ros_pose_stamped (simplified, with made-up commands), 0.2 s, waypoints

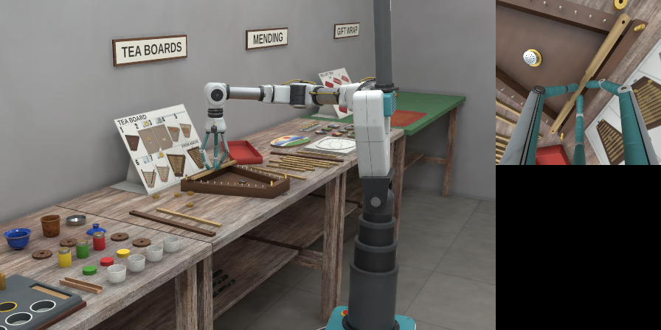R 655 -183 61, 0 0 -100, 98 -20 0, 20, tips 0 -5 199, 17 14 200, -17 14 200. Base. Camera -212 1920 687, 32 -91 -26, -94 -33 1
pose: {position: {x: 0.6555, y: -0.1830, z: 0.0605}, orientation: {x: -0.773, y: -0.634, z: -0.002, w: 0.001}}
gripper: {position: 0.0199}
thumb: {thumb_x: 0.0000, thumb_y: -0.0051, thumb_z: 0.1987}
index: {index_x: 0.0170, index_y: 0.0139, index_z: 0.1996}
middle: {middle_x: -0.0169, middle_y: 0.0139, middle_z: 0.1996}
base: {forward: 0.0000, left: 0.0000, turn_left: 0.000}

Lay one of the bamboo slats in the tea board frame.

pose: {position: {x: 0.6549, y: -0.1824, z: 0.0530}, orientation: {x: -0.773, y: -0.634, z: -0.002, w: 0.001}}
gripper: {position: 0.0048}
thumb: {thumb_x: 0.0000, thumb_y: 0.0023, thumb_z: 0.1960}
index: {index_x: 0.0166, index_y: 0.0099, index_z: 0.1994}
middle: {middle_x: -0.0164, middle_y: 0.0098, middle_z: 0.1994}
